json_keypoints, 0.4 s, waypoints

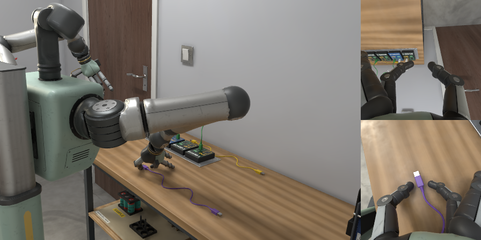R 443 -26 797, 31 56 -77, 88 -48 1, 29, tips 0 -24 145, 23 103 129, 0 23 146, -23 103 129. L 527 356 1041, 41 -15 -90, 34 94 0, 29, tips 0 24 145, 23 -103 129, 0 -23 147, -23 -103 129. Base. Camera -530 -946 1427, 75 59 -30, 62 -78 4
{"right": {"points": [405.6, -93.4, 889.2, 421.4, -14.3, 797.0, 464.6, -37.9, 797.3], "thumb": [0.0, -24.3, 144.5], "index": [23.0, 102.8, 128.9], "middle": [0.0, 22.6, 146.3], "ring": [-23.0, 102.5, 129.3]}, "left": {"points": [477.8, 373.9, 1148.9, 535.2, 379.6, 1040.8, 518.3, 333.1, 1040.7], "thumb": [0.0, 24.4, 145.1], "index": [23.0, -102.7, 128.9], "middle": [0.0, -22.8, 146.6], "ring": [-23.0, -103.1, 128.6]}, "base": [0.0, 0.0, 0.000]}

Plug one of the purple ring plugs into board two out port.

{"right": {"points": [406.2, -91.5, 883.7, 425.8, -14.7, 791.4, 461.6, -34.2, 791.7], "thumb": [0.0, -20.3, 144.5], "index": [23.0, 103.1, 129.3], "middle": [0.0, 18.6, 146.3], "ring": [-23.0, 102.6, 129.6]}, "left": {"points": [477.5, 373.7, 1149.1, 535.0, 379.5, 1041.1, 518.0, 332.9, 1040.9], "thumb": [0.0, 23.7, 145.0], "index": [23.0, -102.8, 128.8], "middle": [0.0, -22.2, 146.5], "ring": [-23.0, -103.6, 128.9]}, "base": [-0.1, 0.0, 0.000]}
